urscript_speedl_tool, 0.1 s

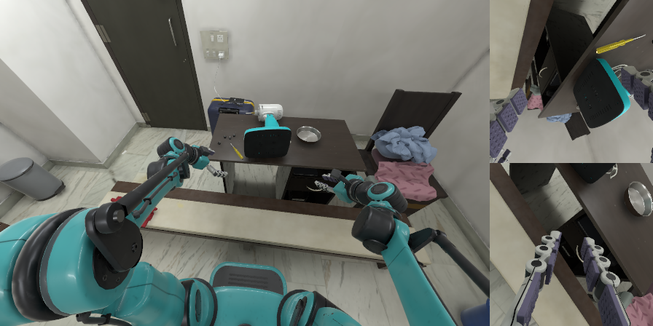R 313 578 391, -18 70 69, 77 -33 54, 30. L -115 602 502, 48 77 41, -51 -14 85, 116. Camera 766, 0 77 64, 100 0 0

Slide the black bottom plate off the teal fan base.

speedl(in_tool([0.050, 0.038, 0.041, 0.23, -0.02, -1.02]), a=5) # right
rq_move(207) # right
speedl(in_tool([-0.056, 0.010, 0.046, -0.03, 0.44, 0.90]), a=5) # left
rq_move(0) # left
